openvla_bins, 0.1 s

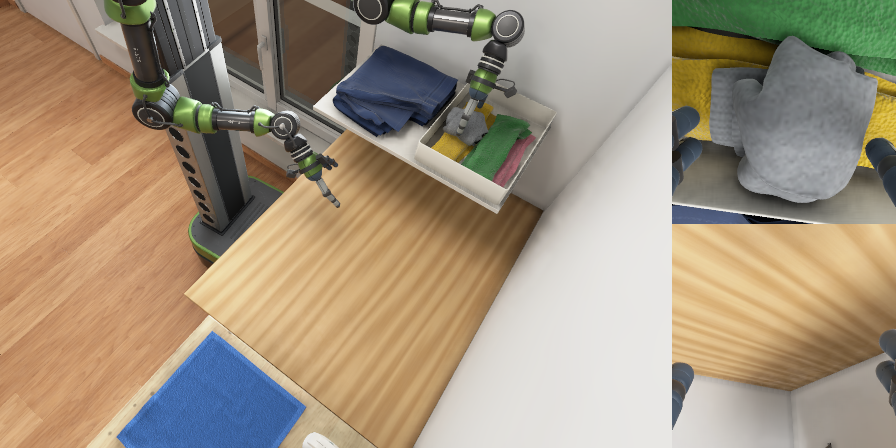R -7 -121 1283, 55 38 75, -10 -85 52, 125, tips 0 -72 145, 12 71 147, -12 71 147. L 369 -301 1184, -4 52 85, -50 72 -47, 112, tips 0 65 145, 12 -64 147, -12 -64 147. Base. Camera 1241, 5 -52 -85

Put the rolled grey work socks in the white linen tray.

128 128 128 128 128 128 253 128 128 128 128 128 128 128 128 128 128 124 122 128 128 128 227 128 128 128 128 128 128 128 128 128 128 128 128
